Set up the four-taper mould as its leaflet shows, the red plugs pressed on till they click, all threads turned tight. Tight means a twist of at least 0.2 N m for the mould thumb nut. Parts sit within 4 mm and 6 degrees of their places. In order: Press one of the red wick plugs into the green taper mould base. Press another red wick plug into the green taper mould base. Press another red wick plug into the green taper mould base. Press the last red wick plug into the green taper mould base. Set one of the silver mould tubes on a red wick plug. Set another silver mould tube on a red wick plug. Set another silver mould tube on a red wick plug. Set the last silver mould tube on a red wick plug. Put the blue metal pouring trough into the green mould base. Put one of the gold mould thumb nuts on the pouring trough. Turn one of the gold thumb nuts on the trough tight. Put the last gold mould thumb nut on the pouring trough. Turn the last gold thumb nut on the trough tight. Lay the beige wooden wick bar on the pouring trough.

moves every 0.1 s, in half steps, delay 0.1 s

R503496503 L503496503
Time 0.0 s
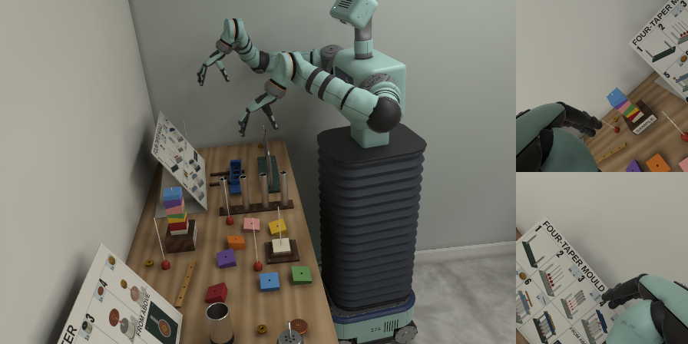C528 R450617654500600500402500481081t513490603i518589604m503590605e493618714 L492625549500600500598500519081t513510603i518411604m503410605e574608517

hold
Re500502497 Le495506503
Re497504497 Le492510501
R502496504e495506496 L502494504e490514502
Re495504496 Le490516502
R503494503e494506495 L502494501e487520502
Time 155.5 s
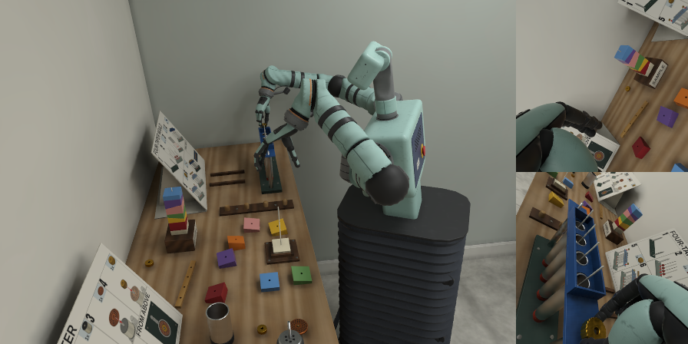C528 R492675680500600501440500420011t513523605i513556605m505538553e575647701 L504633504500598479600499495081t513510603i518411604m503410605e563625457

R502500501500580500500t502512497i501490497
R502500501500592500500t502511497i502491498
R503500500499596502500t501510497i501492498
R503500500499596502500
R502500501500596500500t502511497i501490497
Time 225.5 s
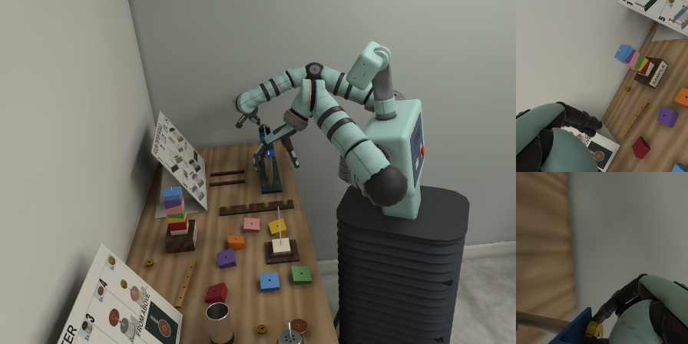C528 R490676679555581520466500594008t511525604i514553604m505538553e546620661 L504633504500598479600499495081t513510603i518411604m503410605e563625457

Rt502523492i502479491
Rt500504499i500496499
Rt500499500i498501500
Rt498499500i495502500
R506498502t499498500i498501500
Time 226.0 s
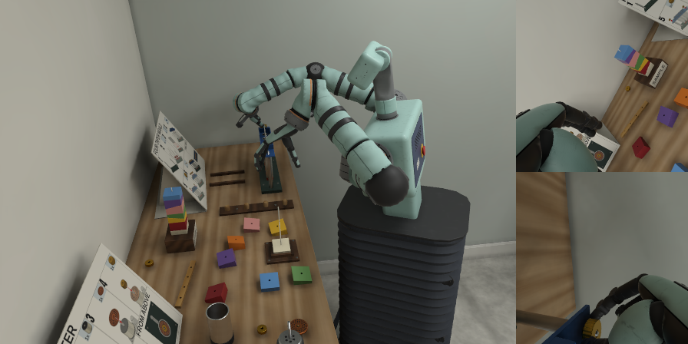C528 R490676679555581520466500594010t512523604i517555605m505538553e546621661 L504633504500598479600499495081t513510603i518411604m503410605e563625457

Rt500498500i499502500
R509496502t500492499i498507500m500499503
Rt501493500i498508500m500499506
Rt501496500i497508500m500499506
Ri499502500m500500505
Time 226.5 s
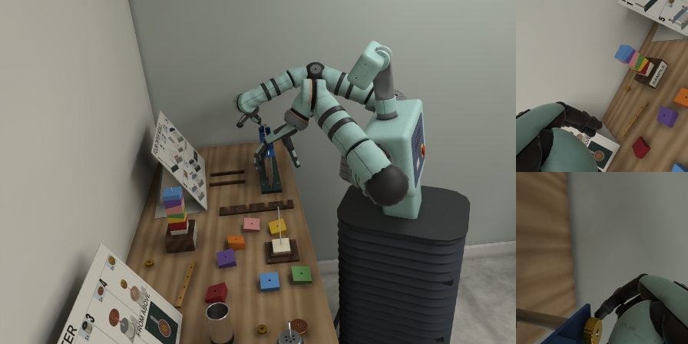C528 R491676679555581520466500594020t511517604i514562605m505537556e546620661 L504633504500598479600499495081t513510603i518411604m503410605e563625457

Rt501501500i500498500m500500504
Ri500497500
hold
hold
R507470504500502500500t500498500i500502500
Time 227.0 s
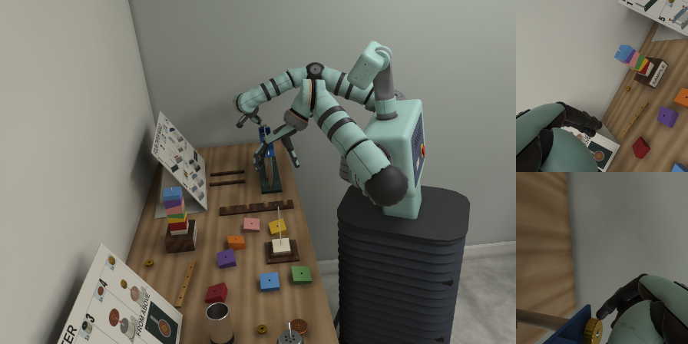C528 R490676679556581520466500594020t512516604i513563605m505536562e546621661 L504633504500598479600499495081t513510603i518411604m503410605e563625457

R509442505
R509432502
R504436501
R504460501
R504486501
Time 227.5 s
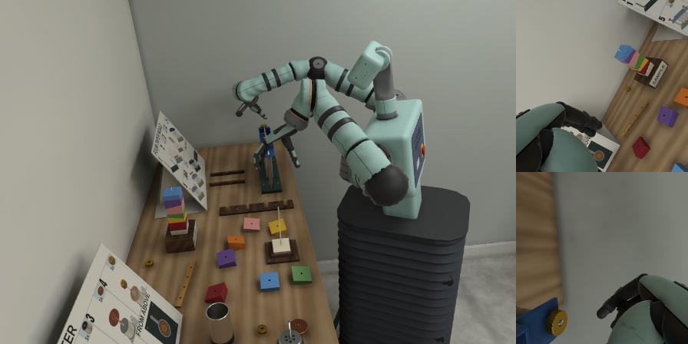C528 R491663680556581519467500594023t512515604i513564605m505536562e548615660 L504633504500598479600499495081t513510603i518411604m503410605e563625457

hold
hold
hold
Li499500500m500506500
Li498500500m500528495
